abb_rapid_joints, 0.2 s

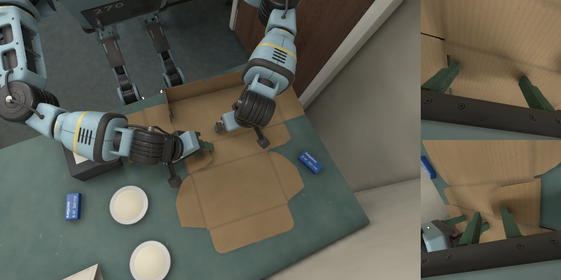R joints 112 15 -77 69 -80 60 -128, 631 48 39, 7 66 -75, -8 -74 -66, 35. L joints 124 24 -94 68 -79 98 -140, 584 174 17, -25 2 -97, -7 -100 0, 109. Torso joints 303. Base. Camera 820 -54 738, -28 18 -94, 41 91 5
T_ROB_R: MoveAbsJ [111.9,15.2,-77.4,68.6,-79.8,60.0,-127.7], vmax, fine, tool0;
T_ROB_R: g_MoveTo 35.1;
T_ROB_L: MoveAbsJ [123.7,24.4,-93.9,68.4,-79.1,97.6,-139.7], vmax, fine, tool0;
T_ROB_L: g_MoveTo 109.5;
Set_torso [303.4];
Set_base [0.0,0.0,0.0];

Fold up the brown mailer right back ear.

T_ROB_R: MoveAbsJ [117.7,18.6,-79.8,75.6,-79.7,64.9,-120.4], vmax, fine, tool0;
T_ROB_R: g_MoveTo 29.7;
T_ROB_L: MoveAbsJ [122.4,23.9,-94.6,67.8,-79.6,96.7,-141.0], vmax, fine, tool0;
T_ROB_L: g_MoveTo 110.0;
